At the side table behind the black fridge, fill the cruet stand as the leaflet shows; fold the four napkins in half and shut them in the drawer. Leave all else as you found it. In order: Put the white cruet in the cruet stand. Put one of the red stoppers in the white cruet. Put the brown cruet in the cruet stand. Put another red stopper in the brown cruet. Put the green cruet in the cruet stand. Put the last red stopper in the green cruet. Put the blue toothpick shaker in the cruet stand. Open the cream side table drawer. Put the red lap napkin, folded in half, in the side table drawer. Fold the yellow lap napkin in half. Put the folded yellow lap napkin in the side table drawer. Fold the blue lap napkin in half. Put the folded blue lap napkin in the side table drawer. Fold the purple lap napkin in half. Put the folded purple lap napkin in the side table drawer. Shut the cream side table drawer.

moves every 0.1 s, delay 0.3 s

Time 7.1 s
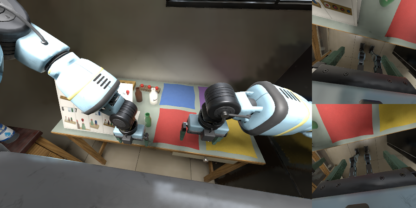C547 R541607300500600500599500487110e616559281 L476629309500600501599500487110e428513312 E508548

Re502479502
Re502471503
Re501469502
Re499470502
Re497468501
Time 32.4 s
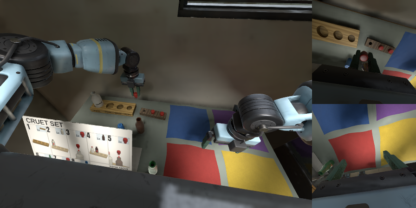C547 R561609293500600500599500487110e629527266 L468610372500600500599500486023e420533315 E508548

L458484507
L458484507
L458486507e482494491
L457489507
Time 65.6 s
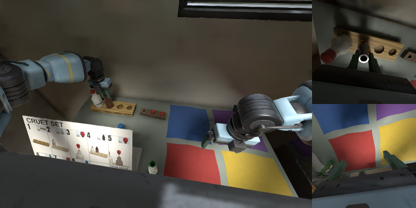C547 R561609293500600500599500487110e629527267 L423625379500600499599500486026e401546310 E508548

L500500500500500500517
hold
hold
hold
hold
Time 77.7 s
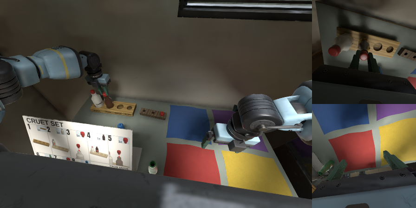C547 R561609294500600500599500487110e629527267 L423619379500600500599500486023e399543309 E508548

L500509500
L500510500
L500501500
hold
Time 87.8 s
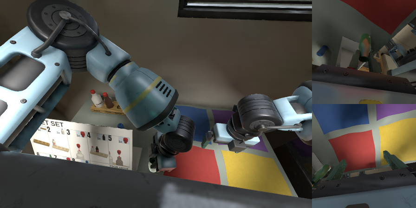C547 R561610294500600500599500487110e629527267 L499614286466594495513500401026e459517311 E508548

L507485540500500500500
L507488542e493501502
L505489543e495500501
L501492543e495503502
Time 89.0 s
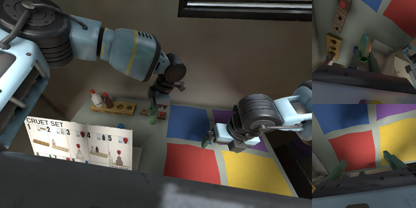C547 R562610294500600500599500487110e629527267 L494601336467594495513499401026e446520314 E508548

L480506539e496512503
L475509535e494513504
L471511531e490512503
L467513526e485512502
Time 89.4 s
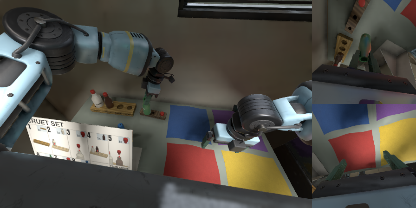C547 R561610294500600500599500487110e629527267 L485604354466594494513499401026e444525316 E508548

L465514522501500500500e479517503
L464515520
L464515518
L468512516
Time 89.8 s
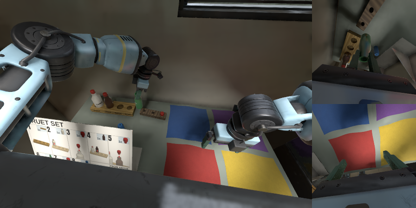C547 R561610294500600500599500487110e629527267 L471609366466594495513499401026e437532317 E508548

L474511513
L482508510
L488505507
L494502503
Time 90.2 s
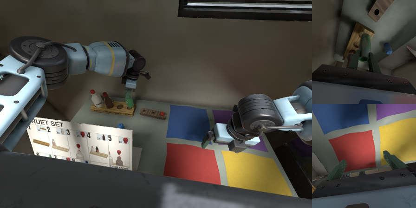C547 R561610294500600500599500487110e629527267 L457615372466594495513499401026e431537318 E508548

hold
hold
hold
hold
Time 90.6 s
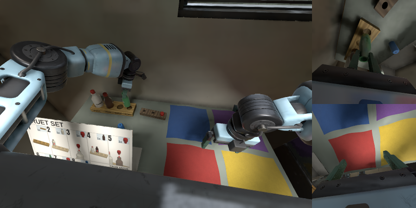C547 R561610294500600500599500487110e629527267 L453616374466594495513500401026e430539318 E508548

hold
L501499500
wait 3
L495500500
L489501501
L481501503
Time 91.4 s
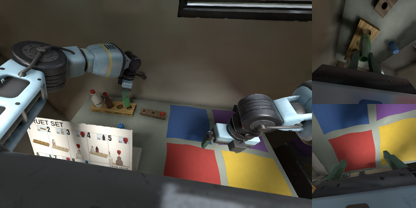C547 R561610293500600500599500487110e629527267 L453616374466594495513500401026e430539318 E508548

L475502504
L474505504
L477508504501501500500
L486511502
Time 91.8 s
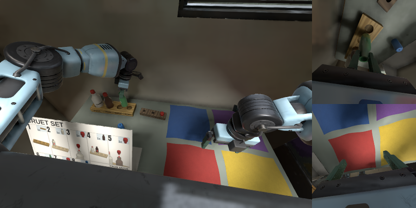C547 R561610294500600500599500487110e629527267 L446617375466594495513499401026e425539317 E508548

L496510501
L500506500
L501502500
hold
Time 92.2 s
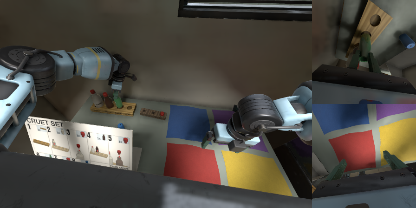C547 R562610293500600500599500487110e629527267 L439621376466594496512500401026e421541317 E508548

hold
hold
hold
L500500500
L500502500
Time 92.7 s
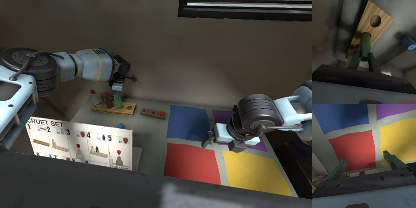C547 R561610294500600500599500487110e629527267 L439622376466594496512500401026e421542317 E508548

L500503500
L500504500
L500504500500499500500
L500505500
L501505500
L501505500
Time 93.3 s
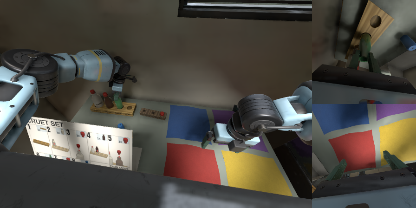C547 R561610293500600500599500487110e629527267 L439624376466594496512500401026e422543317 E508548

L500504500
L500505500
L500505500
L500505500
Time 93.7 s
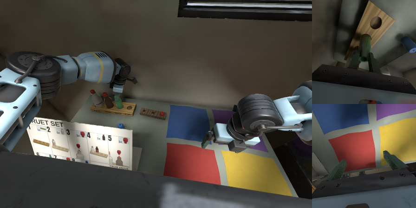C547 R561610293500600500599500487110e629527267 L439626376466594496513500401026e422545317 E508548

L500504501
L500504500
L500500500
hold
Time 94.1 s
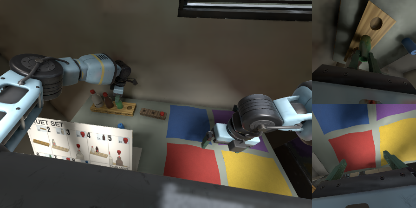C547 R561610294500600500599500487110e629527267 L439628376466594496513500401026e423546317 E508548

L499500500
hold
L499500500
hold
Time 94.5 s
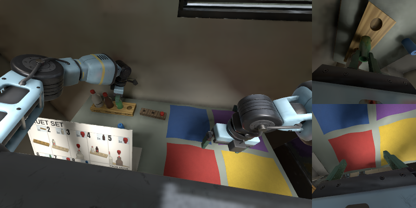C547 R561610293500600500599500487110e629527267 L440628376466594496513500401025e423546317 E508548

L499500500500500500519
hold
hold
hold
hold
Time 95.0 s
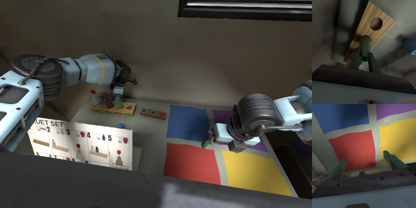C547 R561610293500600500599500487110e629527267 L439628376466594496513500401035e422546317 E508548

hold
L501495500
L503489500
L505480500
L507475499
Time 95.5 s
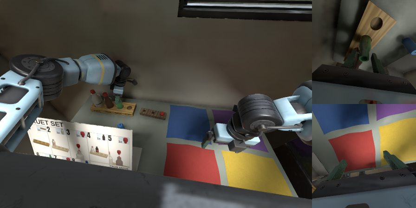C547 R561610293500600500599500487110e629527267 L439628376466594496513500401044e422546317 E508548

L514475497500496499500
L520481495500492498500
L524490494501489497500
L525497494502486496500e510497501
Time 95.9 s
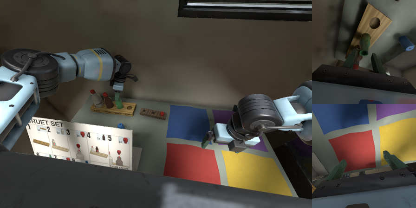C547 R561610294500600500599500487110e629527267 L442618376466594496514500401044e422540317 E508548

L526501492502484496500e510499501
L527501492502484496500e509501502
L526503492501485496500e508502502
L527502493502485496500
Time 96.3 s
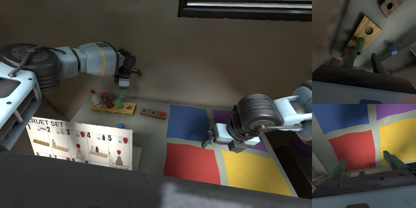C547 R562610294500600500599500487110e629527267 L453615374472596492532502405044e426539317 E508548

L527501493502485496500
L527502493502485495500
L527503493502485496500
L527503493502485496500
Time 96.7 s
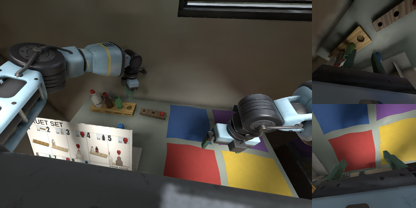C547 R561609293500600500599500487110e629527266 L464615370480598490553502415044e430540318 E508548

L527504494502485496500
L529506494503485497500e513501500
L530508495503485498500e517501500
L530508496503485498500
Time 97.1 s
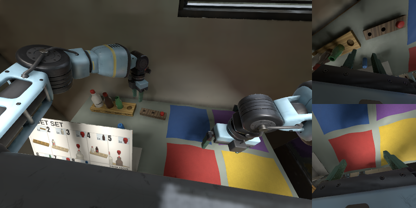C547 R561609293500600500599500487110e629527267 L476617367489599490571501430044e433541318 E508548

L530511495503484498500
L531509496504484498500
L530510496503485498500
L530510496503485498500
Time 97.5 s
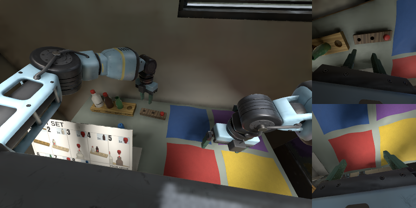C547 R561610294500600500599500487110e629527267 L490621365494600492586501448044e441543318 E508548

L530510496504485498500e520503498
L527512496503486499500
L518518498502488499500
L509523498501492499500
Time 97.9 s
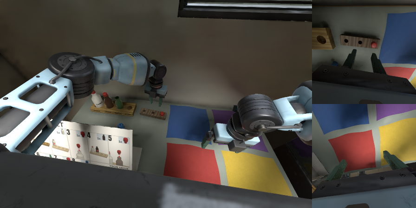C547 R561610294500600500599500487110e629527267 L503625364499600497595500470044e449546318 E508548

L503520499501495500500
L501514500
L500507500500499500500
hold
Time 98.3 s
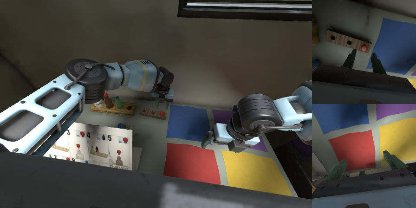C547 R561610294500600500599500487110e629527267 L510633362500600500599500485044e455551317 E508548

hold
hold
hold
hold
